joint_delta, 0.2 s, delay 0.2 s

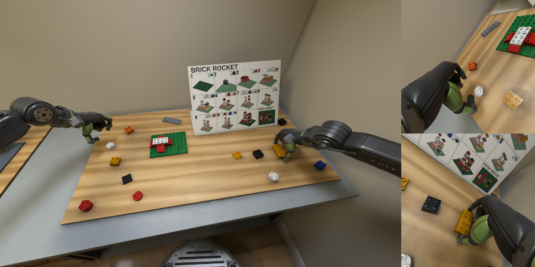R joints 69 77 -83 114 -124 50 -135, 471 -346 36, 0 1 -100, 100 6 0, 45, tips 15 6 124, 15 88 126, 7 43 74, -10 40 66, -21 39 60. L joints 73 73 -73 97 82 -54 4, 521 371 92, 0 0 -100, -94 34 0, 27, tips 16 -18 106, 16 -77 108, 6 -44 74, -10 -40 66, -22 -39 59. Torso joints 305. Base. Head -2 46. Camera 102 -3 525, 69 -2 -72, -3 -100 0

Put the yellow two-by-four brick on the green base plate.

R496497498497494496504478t502530496i503470496m500500497r500500497l500500497 L500500500500500500500501t500500500i500500500m500500500r500500500l500500500 B500500500
